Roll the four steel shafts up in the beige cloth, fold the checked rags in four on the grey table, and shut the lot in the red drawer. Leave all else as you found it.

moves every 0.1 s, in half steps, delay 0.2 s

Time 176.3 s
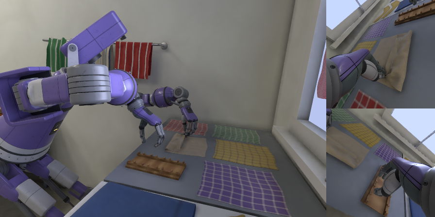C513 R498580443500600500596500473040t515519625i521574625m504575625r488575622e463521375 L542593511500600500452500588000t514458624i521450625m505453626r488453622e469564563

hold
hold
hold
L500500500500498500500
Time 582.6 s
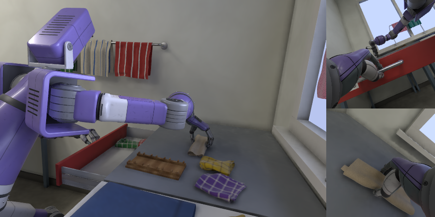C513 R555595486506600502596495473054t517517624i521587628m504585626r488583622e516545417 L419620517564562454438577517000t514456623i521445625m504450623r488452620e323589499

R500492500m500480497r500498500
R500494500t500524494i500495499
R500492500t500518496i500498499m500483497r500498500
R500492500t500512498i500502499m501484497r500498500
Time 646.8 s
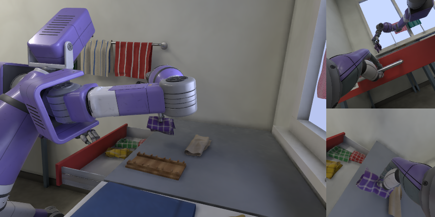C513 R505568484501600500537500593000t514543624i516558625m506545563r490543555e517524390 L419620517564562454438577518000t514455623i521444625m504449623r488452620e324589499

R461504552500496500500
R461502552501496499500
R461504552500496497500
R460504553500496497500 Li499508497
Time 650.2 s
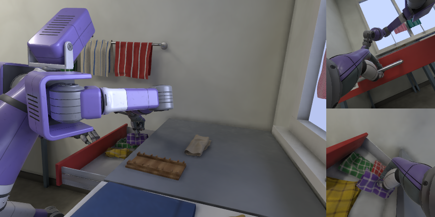C513 R476605526510599497527500596000t514543624i516558625m506545563r490543555e505537442 L419620517564562454438577518000t514455623i521445625m504449623r488452620e324589499

R506514494500500497500e500500500 Lt501484492
R508518494500500497500
R511520491499500496500
R513522487 Lt501484493
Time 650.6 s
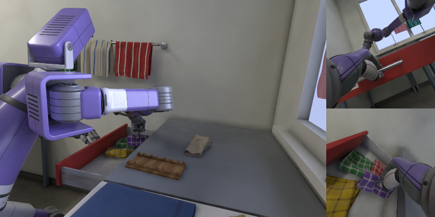C513 R478608525512599497527500596000t514543624i516558625m506545563r490543555e505538442 L419620517564562454438577518000t514455622i521445625m504449623r488452620e324589499

R514520480
R514518477
R509518476
R507520476
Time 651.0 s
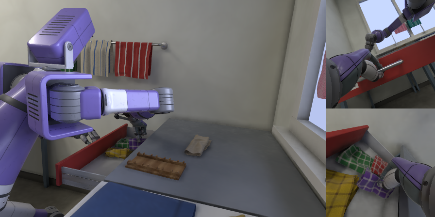C513 R480612522513599496527500596000t514543624i516558625m506545563r490543555e507540439 L419620517564562454438577517000t514455622i521445625m504449623r488452620e324589499

R504518476
R501516476
R497516477
R497518480
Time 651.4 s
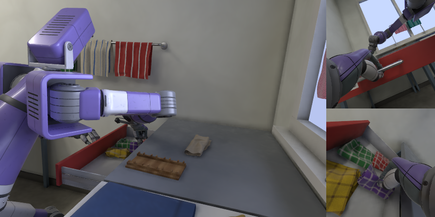C513 R482616517513599496527500596000t514543624i516558625m506545563r490543555e509542435 L419620517564562454438577517000t514455622i521445625m504449623r488452620e324589499

R498518484e501504496
R498516487
R497514492
R497516492
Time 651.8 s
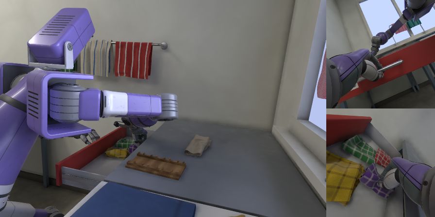C513 R481619514513599496527500596000t514543624i516558625m506545563r490543555e509544434 L419620517564562454438577517000t514455622i521445625m504449623r488452620e324589499

R498514493
R499510496
R499508496
R499508496
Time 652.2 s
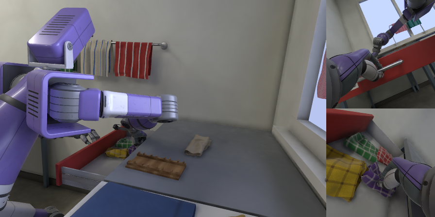C513 R481622512513599496527500596000t514543624i516558625m506545563r490543555e509546433 L419620517564562454438577518000t514455622i521445625m504449623r488452620e324589499

hold
hold
R500502500
hold
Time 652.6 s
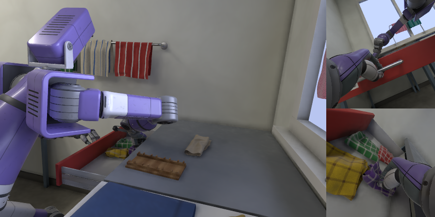C513 R480623512513599496527500596000t514543624i516558625m506545563r490543555e509546433 L419620517564562454438577518000t514455622i521445625m504449623r488452620e324589499

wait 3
R500502497
R500504497501500499500
R500506497
hold
hold
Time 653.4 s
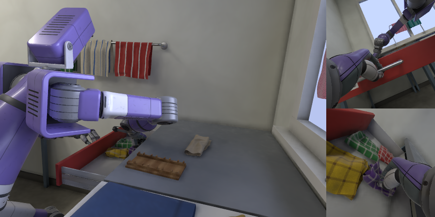C513 R480624511514599497527499596000t514543624i516558625m506545563r490543555e509547433 L419620517564562454438577518000t514455622i521445625m504449623r488452620e324589499

R501504499
hold
hold
R499504499500500500500
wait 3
R501504499500500500500i505476489
Rt503513494i502487494m500500502r500499502
Rt502488500i500508500m500499503r500499505
Rt501470501i499522501m500499509r500499507
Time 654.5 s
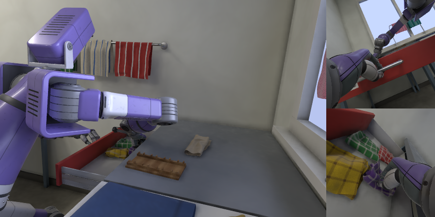C513 R480624511514599498527499596000t514543624i516558625m506545563r490543556e509547433 L419620516564562454438577518000t514455622i521445625m504449623r488452620e324589499

Rt501468501i499525501m500499506r500500507
Rt500471499i499524500m500500503r500499505
Rt500490499i500516499m500500504r500499504
R500500500t500499500r500499502
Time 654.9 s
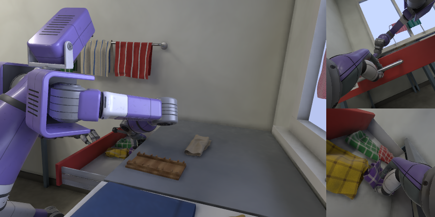C513 R480624511514599497527499596031t515515625i515579625m506544571r490542563e509548433 L419620516564562454438577518000t514455622i521445625m504449623r488452620e324589499

Rt500504501
Ri500501501
Ri500498501
Ri501496501
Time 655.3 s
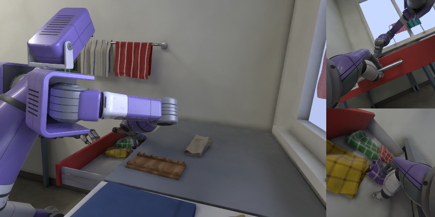C513 R480624511514599497527499596041t515510624i515590624m506544574r490540566e509548433 L419620517564562454438577518000t514455622i521445625m504449623r488452620e324589499

Ri501495501
Ri501495501
Ri500495500
Ri500495500
hold
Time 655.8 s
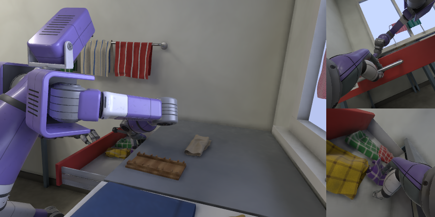C513 R480624511514599498527499596038t515511625i516586626m506544574r490540566e509547433 L419620517564562454438577518000t514455622i521445625m504449623r488452620e324589499

Ri500497500 Lt500485493
hold
hold
hold
Ri500499500
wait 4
R500498500
R500496500i499500500
R499490501
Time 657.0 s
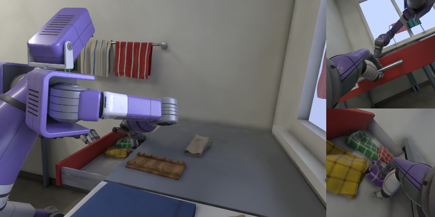C513 R480624511514599498527499596036t515512625i515582625m506544574r490540566e509547433 L419620516564562454438577518000t514455622i521445625m504449623r488452620e324589499

R499484501
R500478503
R500474503i501500500
R499470504e500474506
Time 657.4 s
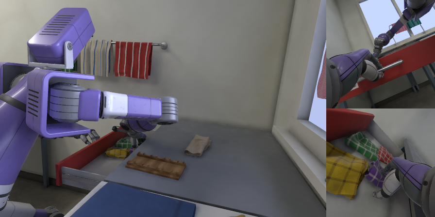C513 R480622511514599497527499596036t515512625i514582625m506544574r490540566e510546433 L419620516564562454438577518000t514455622i521445625m504449623r488452620e324589499

R497466506e500472506
R497468506i500501500
R497470506499500501500
R499476504
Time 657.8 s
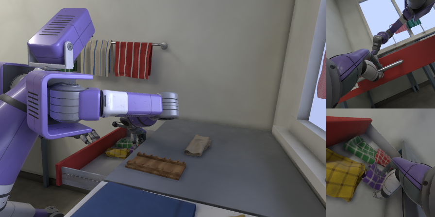C513 R480616512514599497527499596036t515512625i515582625m506544574r490540566e510541433 L419620517564562454438577517000t514455622i521445625m504449623r488452620e324589499

R497480503
R499488501
R499492501499500499500
hold
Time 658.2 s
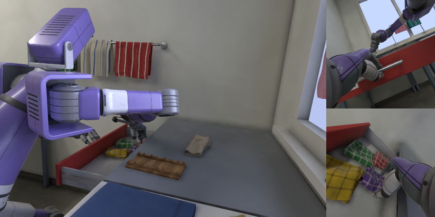C513 R479611513513599497527499596036t515512625i515582625m506544574r490540566e510539433 L419620516564562454438577517000t514455622i521445625m504449623r488452620e324589499

hold
R500498500
hold
hold
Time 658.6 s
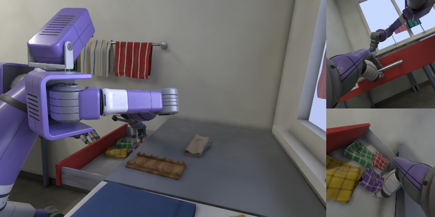C513 R479611513514599496527500596036t515512625i515582625m506544574r490540566e510539434 L419620516564562454438577518000t514455622i521445625m504449623r488452620e324589499

hold
R501502501t500505500i500495500
R500504503501500501500t500510500i500489500
R500506506t500511500i500488500
R500508508503500503500t500506499i501494499m500500499r500500499
R500512514t500500499i500498500m500499500r500499500
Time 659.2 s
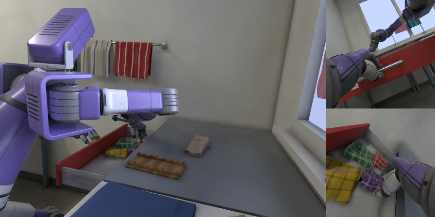C513 R479611514513599497527500596026t515518625i515575626m506544574r490540566e510539434 L419620516564562454438577518000t514455622i521445625m504449623r488452620e324589499

R500514514504500501500t500500499i500498500
R500516514504500501500t501511498i501488498m500500499r500500499
R500518511506500503500t500500501i500499500m500501500r500501500
R500522508t500502500i500497499
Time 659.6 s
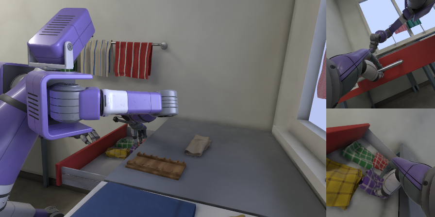C513 R480613517512599499527498596020t515522624i515570625m507543574r490540566e509542435 L419620517564562454438577518000t514455622i521445625m504449623r488452620e324589499

R501524504t499497501i499506501m500500501r500500501
R501522501
R500520500e497506503
R500518500
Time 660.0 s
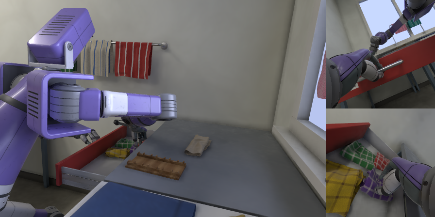C513 R480618518511599501527496596016t515525624i515568625m507544574r490540566e508545435 L419620516564562454438577518000t514455622i521445625m504449623r488452620e324589499

R500516500
R499516499
R500514500
R500512500
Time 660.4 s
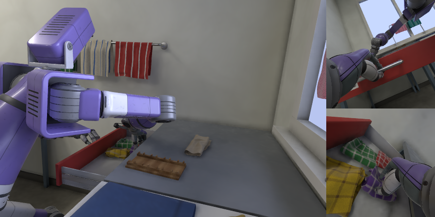C513 R480622518511599501527496596018t515524624i515570625m507544574r490540566e508547436 L419620516564562454438577517000t514455622i521445625m504449623r488452620e324589499

R500510500
R499508499
R500506500
R500504500 Li500508497
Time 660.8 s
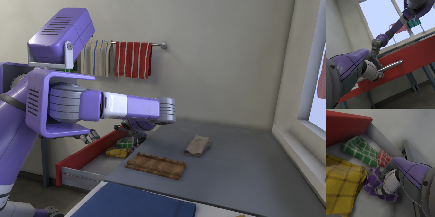C513 R480624518511599501527496596018t515524624i515570625m507544574r490540566e507548436 L419620516564562454438577518000t514455622i521445625m504449623r488452620e324589499

R500504500
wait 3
R499504496t501496500i500503500
R498504493t501489500i500510500
R497504492t501482500i500518500
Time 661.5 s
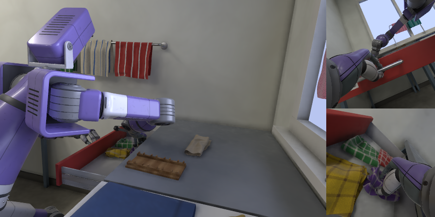C513 R480624518511599501527496596018t515524624i515570625m507544574r490540566e507549436 L419620517564562454438577517000t514455622i521445625m504449623r488452620e324589499

R497504492t501476499i500522499
R498504490t501478499i500517499
R498504490t501484499i500505500
R498504490i500496501
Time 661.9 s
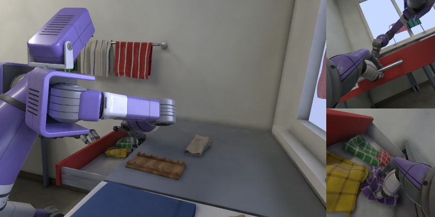C513 R479624517511599501527496596047t515505624i515591625m507544574r490540566e508549435 L419620517564562454438577517000t514455622i521445625m504449623r488452620e324589499

R497504492t501498500
R500502492499500501500t501502500i500496500 Lt501485493
R500502492t501505500
R500502492t500512501i500492500m500500499r500500499
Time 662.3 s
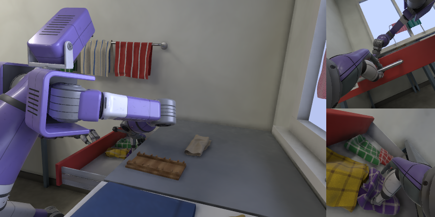C513 R479625516511599501527497596057t515495623i515590626m507544574r490540566e508549434 L419620517564562454438577517000t514455622i521445625m504449623r488452620e324589499

R498502493t500524501i501480499m500500497r500500497
R499502496t501529500i502476498
Rt501521499i501485498m500500497r500500497
Rt501512499i500493499m500500497r500500497
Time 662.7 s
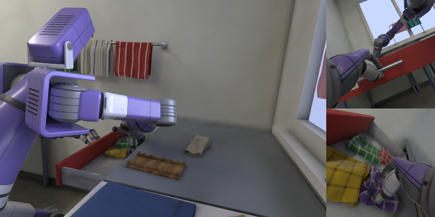C513 R478625514510599500527498596034t515510624i516575625m507544572r490540564e509549434 L419620516564562454438577517000t514455622i521445625m504449623r488452620e324589499

Rm500500497r500500497
Rt500502500i499499501m500500497r500500497
Rm500500497r500501497
Rr500501499
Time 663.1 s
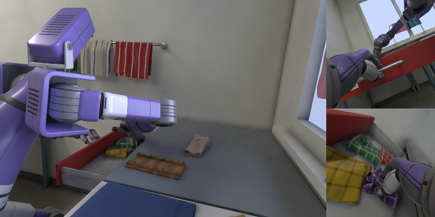C513 R478625514510599500527497596014t515525624i516565624m507544569r490540561e509549434 L419620517564562454438577517000t514455622i521445625m504449623r488452620e324589499

Rm500500501r500501501 Lt501485494
Rm500500502r500500502
Rt500500501i500500501m500500503r500499503
R501502499m500500503r500499503
Rm500500503 Lt501485493
Rt500501500i500498500m500500503r500500502
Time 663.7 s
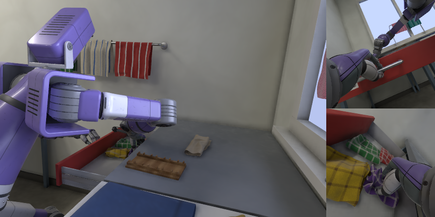C513 R478624514510599500527497596015t515525624i515566626m507543570r490540562e509549433 L419620517564562454438577517000t514455623i521445625m504449623r488452620e324589499

Rt500502500
hold
Ri500498499r500500501
Rm499500501
hold
hold
hold
hold
R499502499r500500501
hold
hold
Lt502485493
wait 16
Lt502485494
hold
hold
hold
R500500500
hold
hold
hold
hold
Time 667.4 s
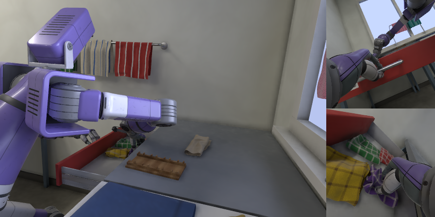C513 R478624514510599500527497596013t515526625i515564625m506543573r490540565e509549433 L419620517564562454438577517000t514455623i522445625m504449623r488452620e324589499

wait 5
R500502500
R500504500i499500500m500500501
Rt500502500i499502500
Ri500502500r500500501
R501504499
hold
Rt501502499
hold
Rt501499499i499504500
Rt501492500i499510500
Rt501484500i499517500
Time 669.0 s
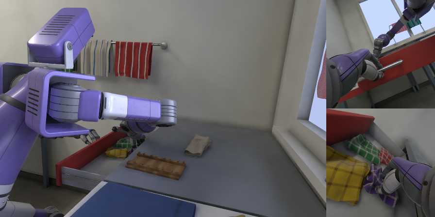C513 R478625514510599500527497596013t515527624i515566625m506543574r490540566e509549433 L419620517564562454438577517000t514455623i522445625m504449623r488452620e324589499

Rt501477500i500518500
Rt501478500i500511500
Rt501483499i500504500
Rt501490499
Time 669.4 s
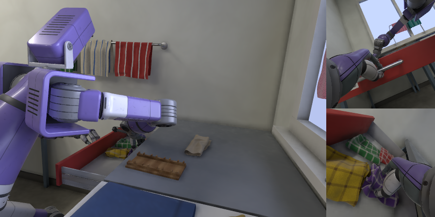C513 R478625514510599500527497596039t515510624i515585625m506543574r490540566e509549433 L419620517564562454438577517000t514455623i522445625m504449623r488452620e324589499

Ri500499500
Rt501500500
Rt500503501
Rt500505501
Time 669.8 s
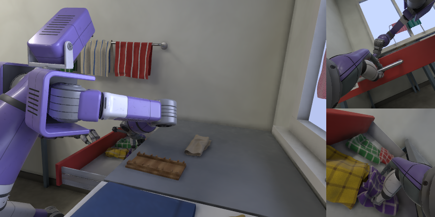C513 R479625514510599500527498596052t516498623i515586625m506543574r490540566e509549433 L419620517564562454438577517000t514455623i522445625m504449623r488452620e324589499

Rt500506501
Rt500507501
Rt500508501
Rt501508500
Rt501507500
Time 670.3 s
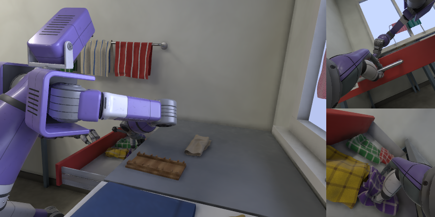C513 R478625514510599499527498596048t515502624i515586625m506543574r490540566e509549433 L419620517564562454438577517000t514455623i522445625m504449623r488452620e324589499

Rt501506500
Rt501505500
hold
hold
hold
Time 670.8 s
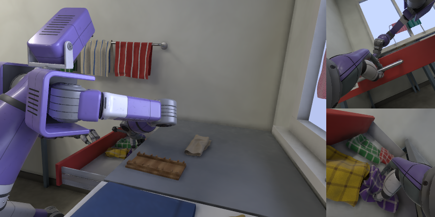C513 R478625514510599499527498596041t515509624i515586625m506543574r490540566e509549433 L419620517564562454438577517000t514455623i522445625m504449623r488452620e324589499

hold
R500500500t501502501
R500498500t501501501
R500492500e500488503
R500486500t501500500e501486501
R500478500
R500474500t500498500
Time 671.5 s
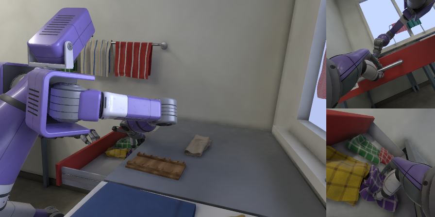C513 R478623514510599500527497596040t516510625i515586625m506543574r490540566e509547434 L419620517564562454438577517000t514455623i522445625m504449623r488452620e324589499

R497468497t499498500
R494466492
R493462487
R490462482499500501500
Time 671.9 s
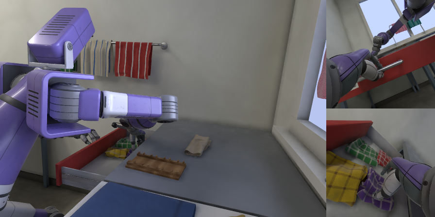C513 R478617513510599500527497596042t515508625i515586625m506543574r490540566e510544432 L419620517564562454438577517000t514455623i522445625m504449623r488452620e324589499

R487460479497500503500e507472490
R485460478e506468491
R485462478499500501500
R486462480
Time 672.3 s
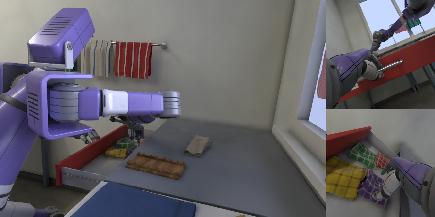C513 R475609509509600499527498596042t515508625i515586625m506543574r490540566e511539430 L419620517564562454438577517000t514455623i522445625m504449623r488452620e324589499

R487464482499500501500
R487468482497500503500
R488472483
R491476486
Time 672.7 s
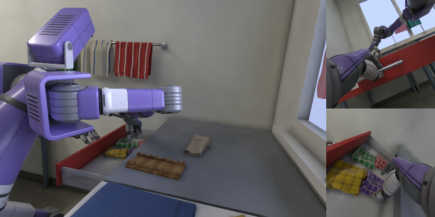C513 R472602505508600499527499596042t515508625i515586625m506543574r490540566e512535428 L419620517564562454438577517000t514455623i522445625m504449623r488452620e324589499

R493480490
R496484493
R496490493500500503500
R497492494
